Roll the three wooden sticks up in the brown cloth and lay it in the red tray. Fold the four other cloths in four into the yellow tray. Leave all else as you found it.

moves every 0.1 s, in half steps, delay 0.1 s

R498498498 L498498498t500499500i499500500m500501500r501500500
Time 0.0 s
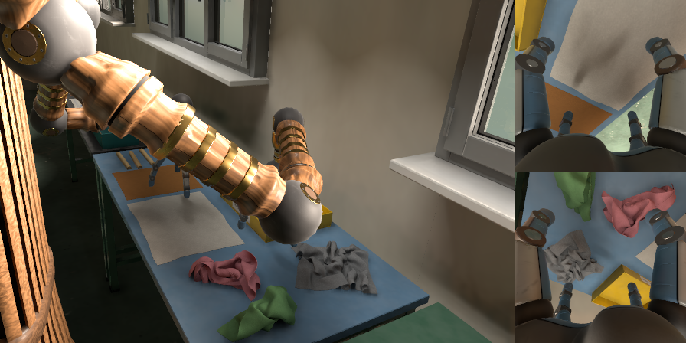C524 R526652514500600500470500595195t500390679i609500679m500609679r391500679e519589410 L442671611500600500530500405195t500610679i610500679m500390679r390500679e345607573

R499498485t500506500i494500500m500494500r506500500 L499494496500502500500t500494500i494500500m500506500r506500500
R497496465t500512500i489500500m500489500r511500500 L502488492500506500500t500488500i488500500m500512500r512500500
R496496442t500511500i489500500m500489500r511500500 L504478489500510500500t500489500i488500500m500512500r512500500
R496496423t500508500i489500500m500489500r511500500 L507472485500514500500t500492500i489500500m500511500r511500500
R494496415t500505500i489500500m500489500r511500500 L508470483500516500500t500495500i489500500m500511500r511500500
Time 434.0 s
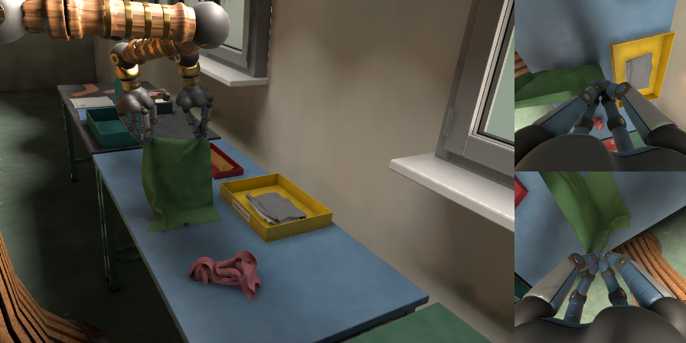C524 R411629601515599508423517438000t500490681i509501681m497508682r485501680e471526526 L456629625515599508543486589002t500510682i509499683m501488684r488502684e366546684

R482528527e485518530 L482528527
R482530527500500502500 L482530527498500502500
R482530527499500504500 L484530527497500503500
R484528527499500504500 L484528529
R484530525499500504500 L484528527500500502500
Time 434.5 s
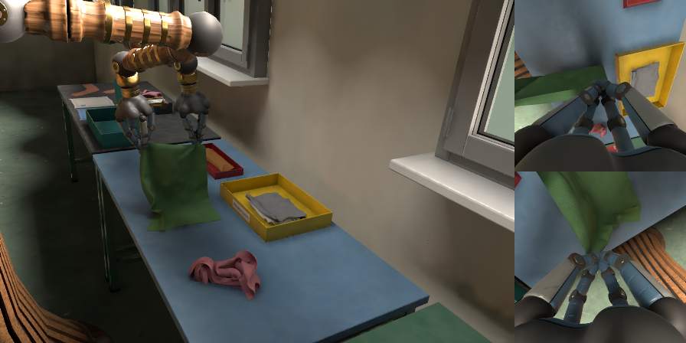C524 R406638609512599506422513438000t500490681i509501681m497508682r485501680e466532535 L452638634512599506544489589002t500510682i509499683m501488684r488502684e358550686

R482530527 L484530527499500504500
R484528527500500502500 L484530527
R482528527499500504500 L484528527500500502500
R484524525 L484524525500500502500
R486522519502500502500 L488522520500500502500
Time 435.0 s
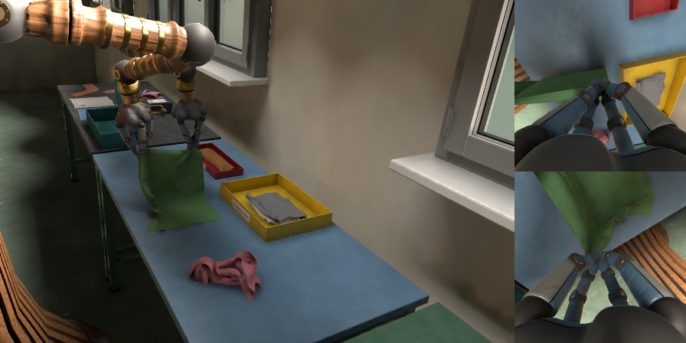C524 R402647618509600504422509438000t500490681i509501681m497508682r485501680e461540542 L447647642509599505544491589002t500510682i509499683m501488684r488502684e352554688

R491516514502500502500 L491516514500500502500
R494510509 L492510509
hold
R497500497 L498500498500500500500
Re499494504
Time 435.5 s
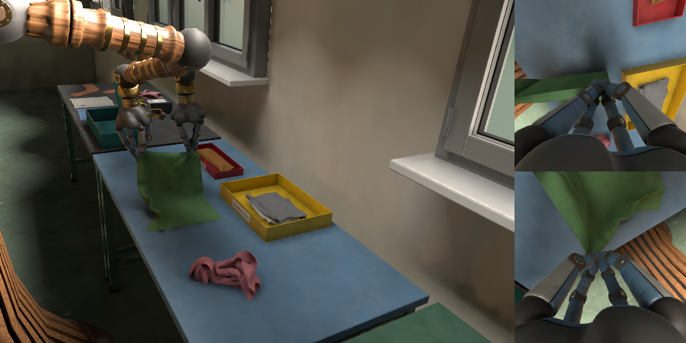C524 R400650621508600504422509438000t500490681i509501681m497508682r485501680e458544545 L445650646508600504544493589002t500510682i509499683m501488684r488502684e349555689

hold
hold
hold
hold
R499498496 L499496496
R501496494 L501496494
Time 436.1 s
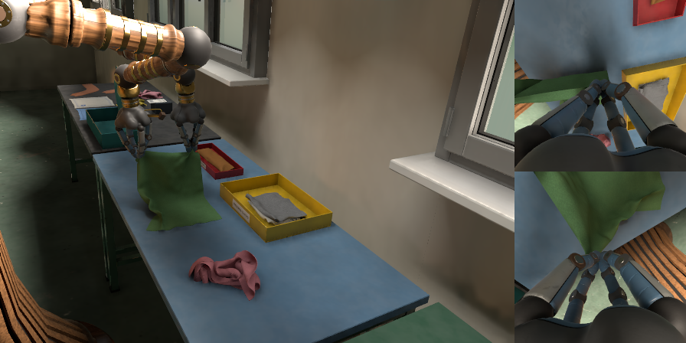C524 R400650621508600504422509438000t500490681i509501681m497508682r485501680e458543545 L445650646508600504545493589002t500510682i509499683m501488684r488502684e349555689

Le509496498
R498498498
L498498498
hold
hold
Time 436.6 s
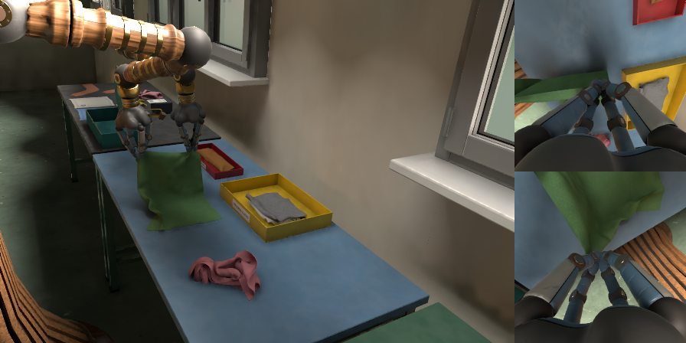C524 R400650621508600504422509438000t500490681i509501681m497508682r485501680e459543545 L445650645508600504545493589002t500510682i509499683m501488684r488502684e350555689

hold
R496486501 L495486503
R492470509500500498500 L492470509500500498500
R488456516501500496500 L488456516503500497500
R483450521503500495500 L485448521503500495500
R480446524 L482446525503500495500
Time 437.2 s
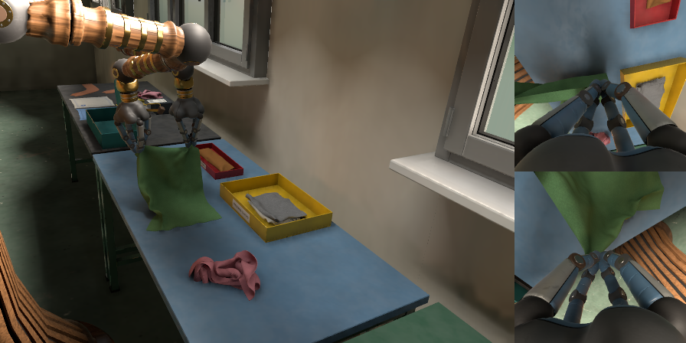C524 R399645624509599505422510438000t500490681i509501681m497508682r485501680e458540547 L444645648509599505544491589002t500510682i509499683m501488684r488502684e347552691

R483446523501498496500e486468526 L482446525503500497500
R484448525503500495500e484468527 L484448525503500497500
R482450525503500495500e482474527 L484448525501500496500
R482448527503500495500e480472528 L482448525501500496500
R480450528e477472530 L482450527503500497500
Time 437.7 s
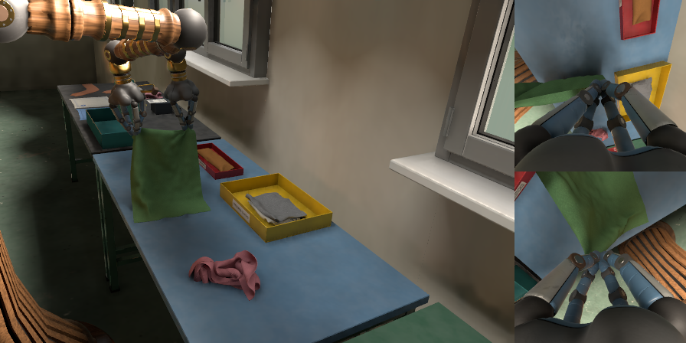C524 R394630631514599507423515438000t500490681i509501681m497508682r485501680e454531554 L439630656514599507544487589002t500510682i509499683m501488684r488502684e337544696

R482452527501500496500 L482450529503500495500
R480450528503500495500 L482452529503500495500e467472511
R480448528503500495500 L482450529503500497500e467468511
R480448528503498497500 L481448531503500497500e470472508
R479448530503500497500 L481448533503498497500e463472509
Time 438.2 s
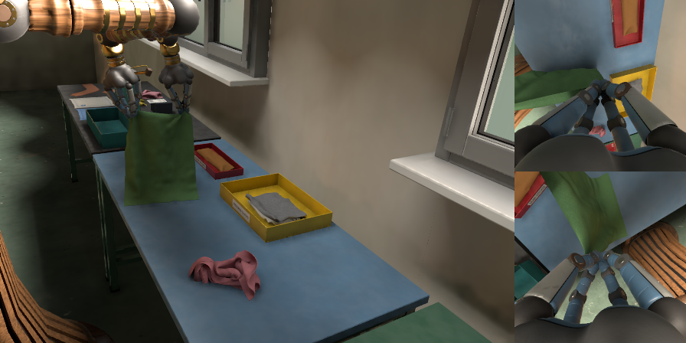C524 R389616640518598510423520439000t500490681i509501681m497508682r485501680e448523561 L434616665519598510543483588002t500510682i509499683m501488684r488502684e327535699

R479448532503500497500 L481448533503498497500
R476450534503500497500 L479450532503500497500
R478454534503500495500 L478454534501500496500
R476460536 L478460536501500496500
R476466536501500496500e461480530 L478464538503500497500
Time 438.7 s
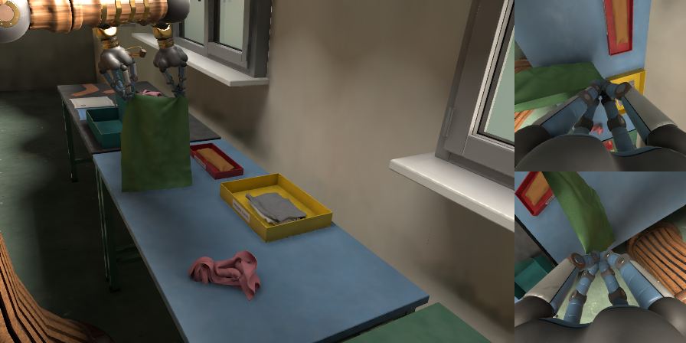C524 R384603651522597512424524439000t500490681i509501681m497508682r485501680e440516569 L429603675522597512542480588002t500510682i509499683m501488684r488502684e315527701

R476472538503500495500 L477472540503500497500
R473476541 L475478542503500497500
R472482545 L474482546e459488499
R472484545502500498500 L473484548
R473488541 L476488544500500498500
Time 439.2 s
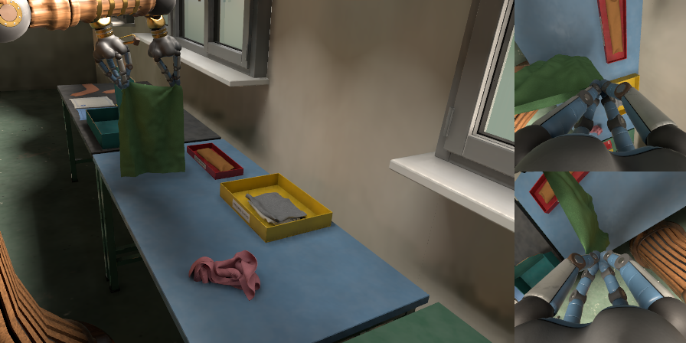C524 R377596663524596513425527440000t500489681i509501681m497508682r485501680e429513577 L422595687525596513542477588002t500510682i509499683m501488684r488502684e303523701

R476492538502498498500 L478492536
R480496528e463498521 L482494527
R486498517502500498500e470496516 L488496518
R494496507e484504509 L494498507502498498500
hold
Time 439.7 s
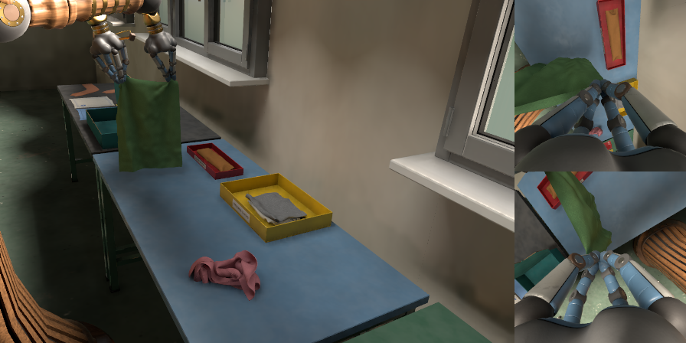C524 R371594673526596513425528440000t500489682i509501681m497508682r485501680e419513583 L416594698525596513542477588002t500510682i509499683m501488684r488502684e295523701

hold
hold
hold
hold
hold
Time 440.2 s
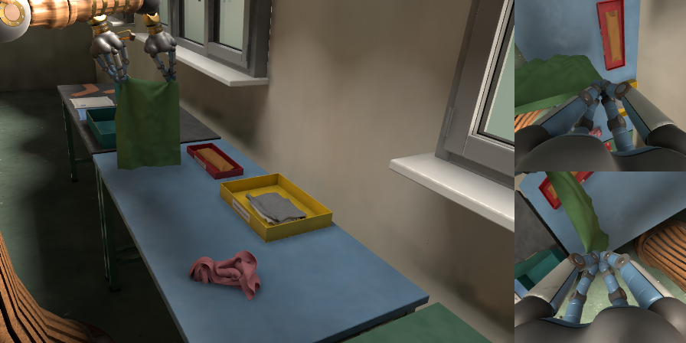C524 R371594674526596514425529440000t500489682i509501681m497508682r485501680e418513583 L416594698526596514541476588002t500510682i509499683m501488684r488502684e295523701

hold
hold
hold
hold
hold
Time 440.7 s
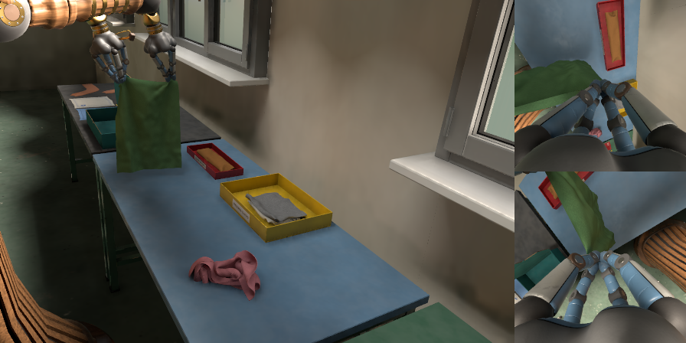C524 R371594674526596514425529440000t500489682i509501681m497508682r485501680e418513583 L416594698526596514541476588002t500510682i509499683m501488684r488502684e295523701

R497498495
hold
hold
hold
hold
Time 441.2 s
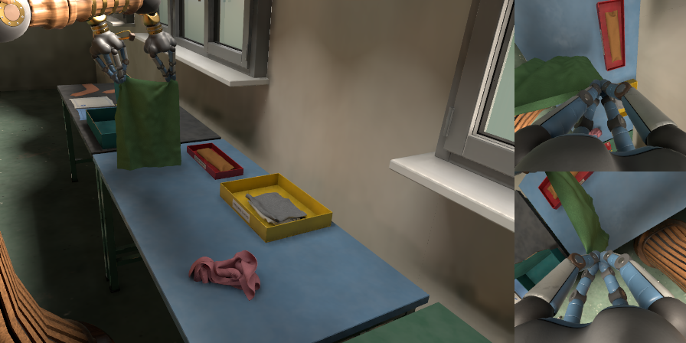C524 R371594674526596514425529440000t500489682i509501681m497508682r485501680e418513583 L416594698526596514541476588002t500510682i509499683m501488684r488502684e295523701

hold
hold
hold
hold
hold
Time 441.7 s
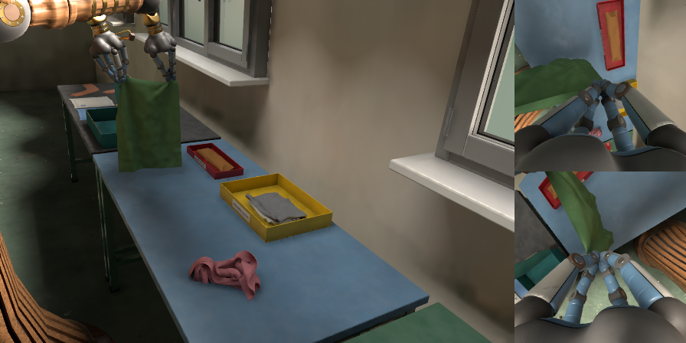C524 R371594674526596514425529440000t500489682i509501681m497508682r485501680e418513583 L416594698526596514541476588002t500510682i509499683m501488684r488502684e295523701

hold
hold
hold
hold
hold
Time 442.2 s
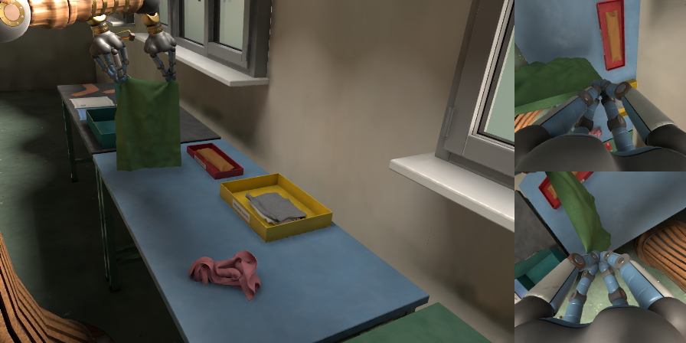C524 R371594674526596514425529440000t500489682i509501681m497508682r485501680e418513583 L416594698526596514541476588002t500510682i509499683m501488684r488502684e295523701

hold
hold
hold
hold
hold
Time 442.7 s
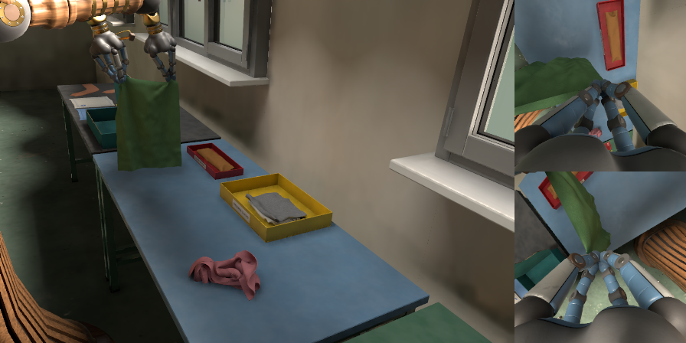C524 R371594674526596514425529440000t500489682i509501681m497508682r485501680e418513583 L416594698526596514541476588002t500510682i509499683m501488684r488502684e295523701

hold
hold
hold
hold
hold
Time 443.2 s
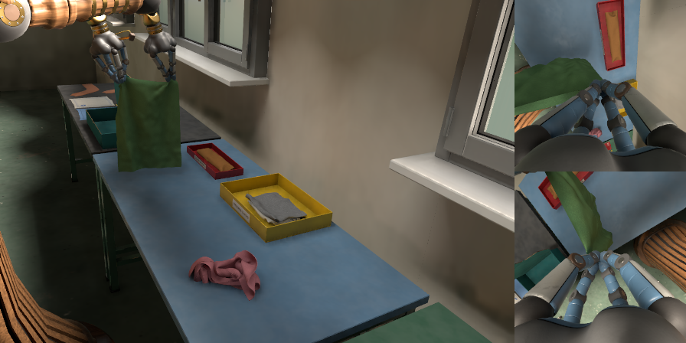C524 R371594674526596514425529440000t500489682i509501681m497508682r485501680e418513583 L416594698526596514541476588002t500510682i509499683m501488684r488502684e295523701

hold
hold
hold
hold
hold
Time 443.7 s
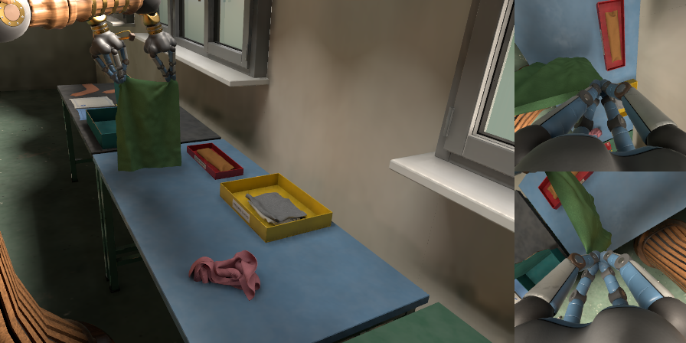C524 R371594674526596514425529440000t500489682i509501681m497508682r485501680e418513583 L416594698526596514541476588002t500510682i509499683m501488684r488502684e295523701

hold
hold
hold
hold
R500508492 L501508494500500500500
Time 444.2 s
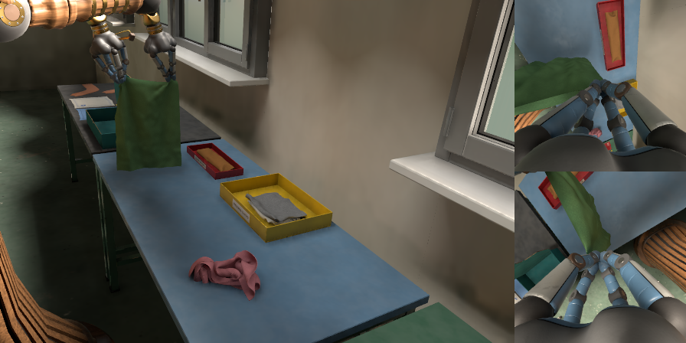C524 R371594674526596514425529440000t500489682i509501681m497508682r485501680e418513583 L416594698526596514541476588002t500510682i509499683m501488684r488502684e295523701

R503520488500498502500 L504520489500500502500
R508530483 L510530484
R511534476500500502500 L513534478500500502500
R515532470 L515532470
R516528465497500503500 L516528465500500502500
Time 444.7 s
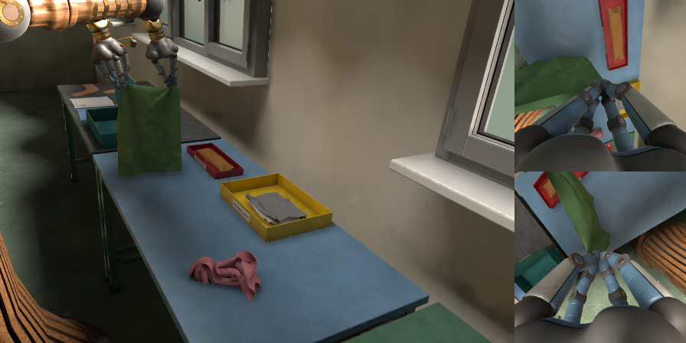C524 R373600671525596513425527440000t500489682i509501681m497508682r485501680e422517581 L418600695524596513542478588002t500510682i509499683m501488684r488502684e298526701

R516524463e526514485 L517524461
R516526463500500502500e526508483 L518524463500500502500
R516528463500500502500 L518528463e537516500
R516528465497500503500 L518530465498500502500
R515526466497500503500 L517528467498500502500
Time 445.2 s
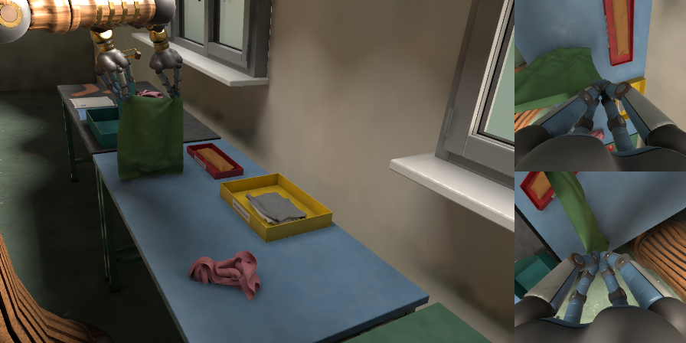C524 R378609661523597512425525439000t500489681i509501681m497508682r485501680e430520576 L423609686522597512542479588002t500510682i509499683m501488684r488502684e307531701

R513532466497500503500 L515530468499500504500
R515530466499500504500 L515528468
R515530466499500504500 L515528466498500502500
R515530466497500503500 L515530466498500502500
R515530466 L515530466500500502500
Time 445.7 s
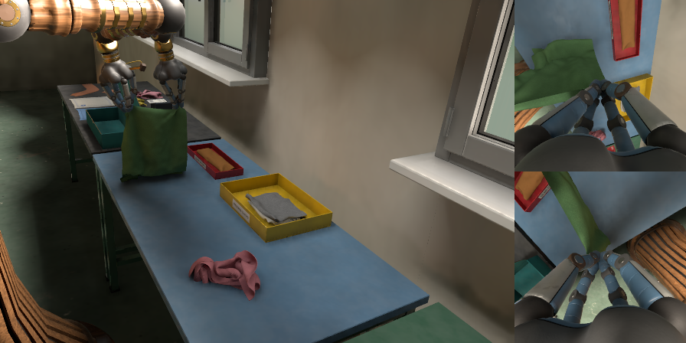C524 R383618653519598511424522439000t500490681i509501681m497508682r485501680e438525570 L428618677519598510543482589002t500510682i509499683m501488684r488502684e315536701

R515530466497500503500 L517530467500500502500
R515530466e521516480 L517530467499500504500
R515530466499500504500e521512480 L515530466497500503500
R515530466499500504500e521518478 L515530466e535518491
R515530466497500503500 L515530468500500502500
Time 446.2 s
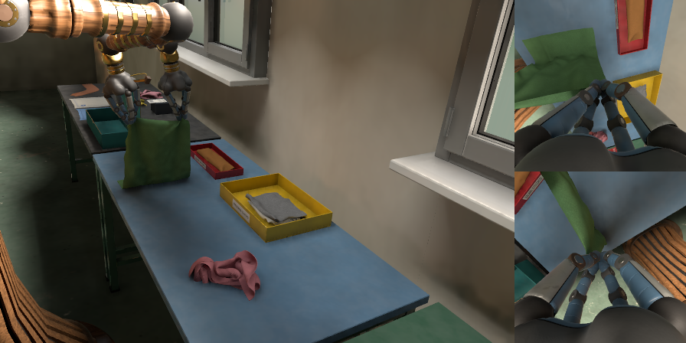C524 R387627644516598509423518439000t500490681i509501681m497508682r485501680e444530565 L432627669516598508544485589002t500510682i509499683m501488684r488502684e325542699

R515528466 L517528467500500502500
R515530466499500504500 L515528466500500502500
R515530466499498504500 L515528466497500503500
R517530467497500503500 L517530467
R515530466497500503500 L517530467500500502500
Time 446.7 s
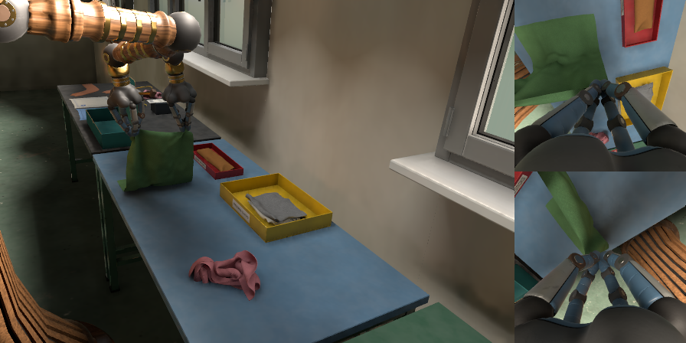C524 R392636636513599507423515438000t500490681i509501681m497508682r485501680e450535557 L437636660513599507544488589002t500510682i509499683m501488684r488502684e334547696

R515530466e518516475 L515528466500500502500
R515528466499500504500e518512475 L515528466500500502500
R515528466497500503500 L515528466500500502500
R516528465497500503500 L515528466497500503500
R515526470 L515526468
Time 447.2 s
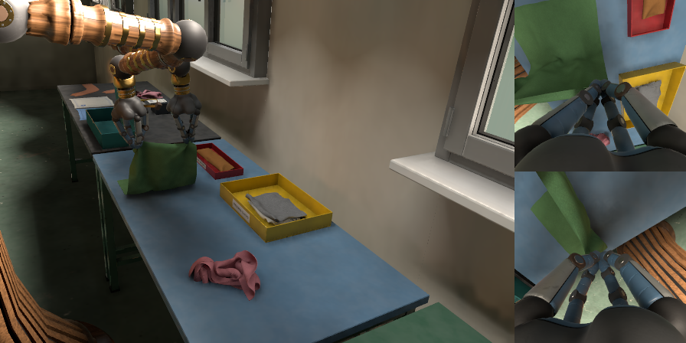C524 R397645627510599505422511438000t500490681i509501681m497508682r485501680e455539551 L442645652510599506544490589002t500510682i509499683m501488684r488502684e343553692

R512522474500500502500 L514522474500500502500
R509516479 L509516479
R505510485500500502500 L505508485
R502504490 L502502492
R499500496
